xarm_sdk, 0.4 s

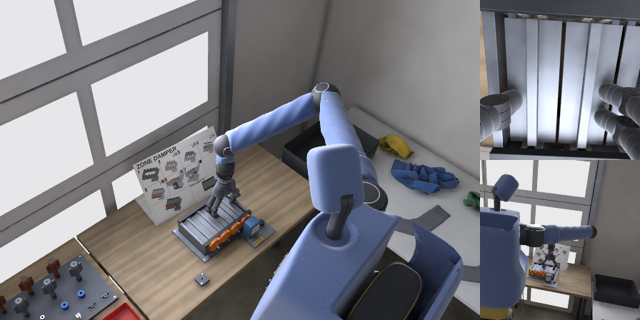R 658 -312 86, 0 1 -100, 10 100 1, 78, tips 0 -51 176, 15 50 178, -15 49 177. Base. Camera -164 689 1736, 42 -55 -72, -76 -64 5
arm.set_servo_cartesian([658.0, -311.5, 86.2, 179.6, 0.0, 174.5])
arm.set_gripper_position(437)
arm.move_thumb(0.0, -51.2, 176.3)
arm.move_index(15.2, 49.9, 177.5)
arm.move_middle(-15.2, 49.2, 177.5)
base.move(0.0, 0.0, 0.0)

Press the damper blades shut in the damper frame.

arm.set_servo_cartesian([656.7, -312.0, 83.0, 179.9, -0.1, 174.5])
arm.set_gripper_position(364)
arm.move_thumb(0.0, -45.3, 176.3)
arm.move_index(15.2, 44.4, 177.8)
arm.move_middle(-15.2, 43.8, 177.8)
